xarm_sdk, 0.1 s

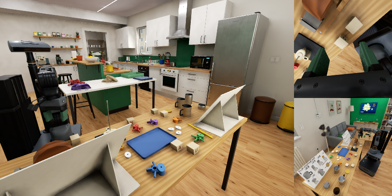R 136 -342 981, 0 -1 -100, -93 36 0, 66. Base. Camera 314 -1079 1286, 36 88 -32, 92 -38 0
arm.set_servo_cartesian([135.6, -342.2, 980.7, -179.7, -0.8, -111.2])
arm.set_gripper_position(593)
base.move(0.0, 0.0, 0.0)

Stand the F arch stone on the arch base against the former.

arm.set_servo_cartesian([127.5, -341.5, 978.7, -181.5, 2.3, -121.7])
